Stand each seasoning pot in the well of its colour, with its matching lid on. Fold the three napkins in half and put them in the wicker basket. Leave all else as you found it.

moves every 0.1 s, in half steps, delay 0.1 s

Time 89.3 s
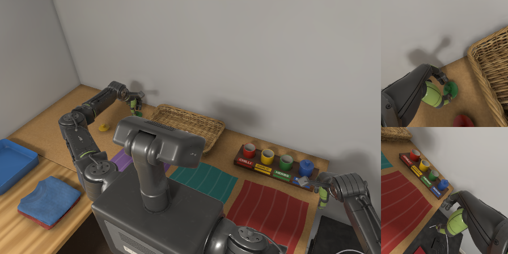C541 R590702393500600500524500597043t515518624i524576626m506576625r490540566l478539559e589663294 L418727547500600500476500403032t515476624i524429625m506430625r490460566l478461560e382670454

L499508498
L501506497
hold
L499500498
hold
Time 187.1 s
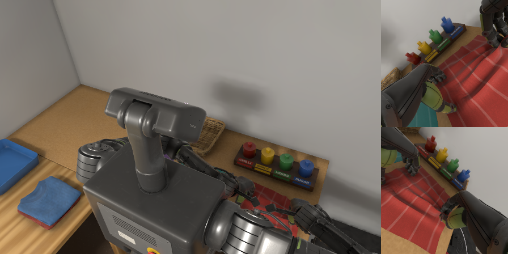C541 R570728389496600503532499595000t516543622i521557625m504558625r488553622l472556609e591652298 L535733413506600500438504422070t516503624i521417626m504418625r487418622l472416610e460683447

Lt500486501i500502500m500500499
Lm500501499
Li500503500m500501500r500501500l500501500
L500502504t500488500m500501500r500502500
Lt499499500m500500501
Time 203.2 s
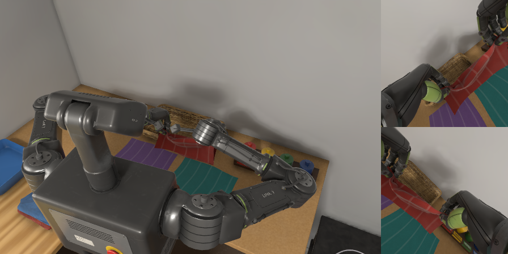C541 R504689448503598518523482596000t516543622i521557625m504558625r488553622l472556609e561669380 L463691467512598514445518418000t516460623i522446626m504447625r487452622l472451610e367651455

R473490560505502497500e467492549 L474492566505504497500
R478492561507504496500e467492545 L479494568505502497500
R486494564508504498500 L486496568508502498500
R492496566508502498500 L494500569508502498500
R498498564507502496500 L498500569507502496500
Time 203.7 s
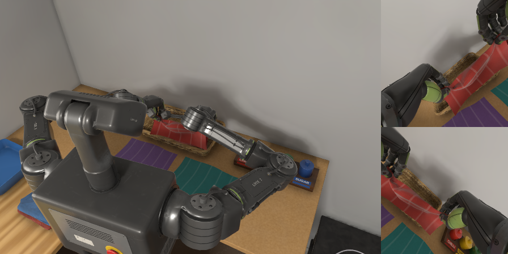C541 R497687468506597523526476594000t516543622i521557625m504558625r488553622l472556609e551667393 L456689488515597519443524421000t516460623i522446626m504447624r487452622l472451610e358649451

R501498565507502496500 L503500569507502496500
R502500564508502498500 L505502570507502496500
R505500565508504498500 L505502570507502496500r500501500
R507502564507504496500 L505502570507504496500e521498509
R505500565507502496500 L505502570507504496500
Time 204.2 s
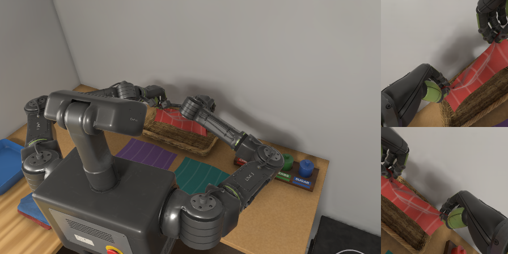C541 R498687487509596528527471592000t516543622i521557625m504558625r488553622l472556609e544667400 L457691508518595524442530424000t516459623i522446626m504448624r487453622l472451610e360651452

R505500565508502498500e472490524 L505502570507502496500
R506500562508502498500 L506504567507502496500
R506500558507502496500 L505502561
R505498547507502496500 L504500550505500497500
R503498532 L504498534
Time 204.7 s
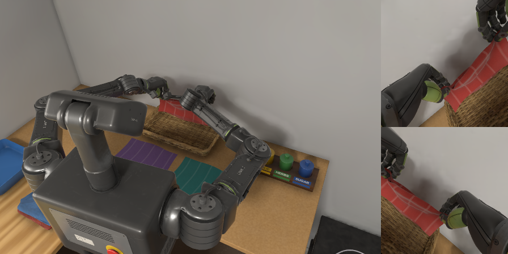C541 R499688505513594533528465589000t516543622i521557625m504558625r488553622l472556609e535665407 L459692527521594528441535427000t516459623i522446626m504448624r487453622l472451610e367652455

R503498519 L503498519504502500500
L502496508
R502496499
hold
hold
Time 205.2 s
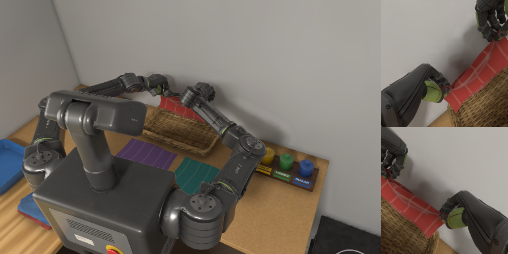C541 R499688509513593534528463589000t516543622i521557625m504558625r488553622l472556609e532664409 L459692531522593530441537429000t516459623i522446626m504448624r487453622l472451610e370652456

hold
hold
R503498496 L503498496
R503498494 L503498494
L503498494
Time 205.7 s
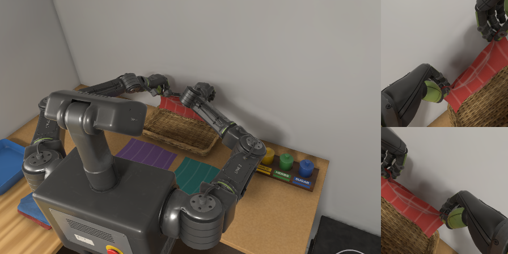C541 R500688509513593534528463589000t516543622i521557625m504558625r488553622l472556609e532664409 L459692531522593530441537429000t516459623i522446626m504448624r487453622l472451610e370652456

R503498496
hold
hold
hold
hold
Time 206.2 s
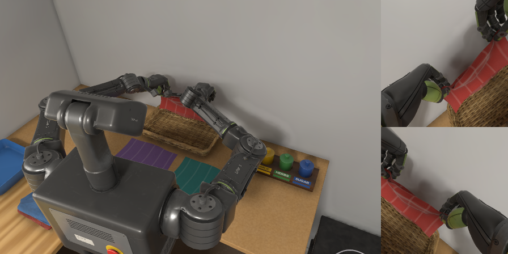C541 R500689509513593534528463589000t516543622i521557625m504558625r488553622l472556609e532665409 L459692531522593530441537429000t516459623i522446626m504448624r487453622l472451610e371652456

hold
hold
R502502499502500499500 L502502499
R503506501504500498500 L503508501502500499500
R506516503506500499500 L505516504505500497500
R508524507508502498500 L508524507507500496500
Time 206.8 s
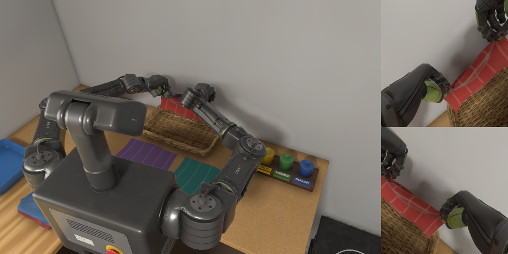C541 R500689509514593535528463588000t516543622i521557625m504558625r488553622l472556609e532665409 L460693531522593530441537429000t516459623i522446626m504448624r487453622l472451610e371653456

R510532510509502495500 L510532510509500495500
R509534513511500494500 L509536513509498495500
R509536513511500494500 L508538514511498494500
R509536513511500494500e492516498 L509536513511500494500
R508538511511500494500 L508538511511500494500
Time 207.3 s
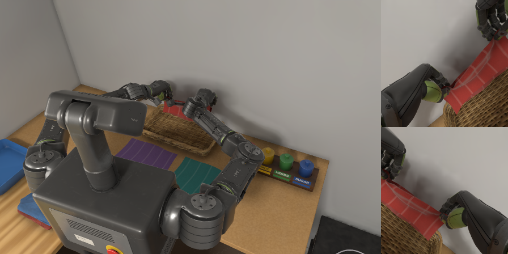C541 R502698513518589543527454585000t516543622i521558625m504558625r488553622l472556609e531671408 L462702535526589537443546432000t516459623i522446626m504448624r487453622l472451610e374661456

R508536511510500497500 L508536511511500494500
R507532510507500496500 L507534510509500495500
R508528507507500496500 L505528509507500496500
R506518503507500496500 L505520504505500497500
R504510503 L503510501
